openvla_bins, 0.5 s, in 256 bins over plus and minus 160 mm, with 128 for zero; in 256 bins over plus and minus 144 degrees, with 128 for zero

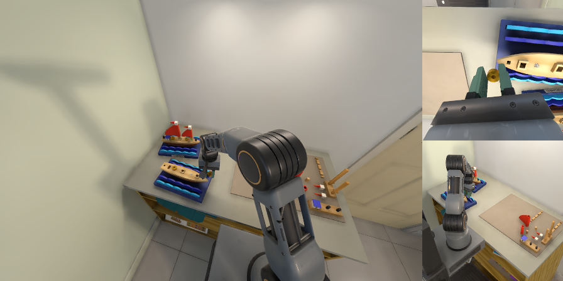R -8 162 693, -1 83 56, -100 -5 7, 24. Base. Camera 1555, 0 -70 -71

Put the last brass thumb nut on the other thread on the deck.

57 123 145 128 120 120 0 128 128 128
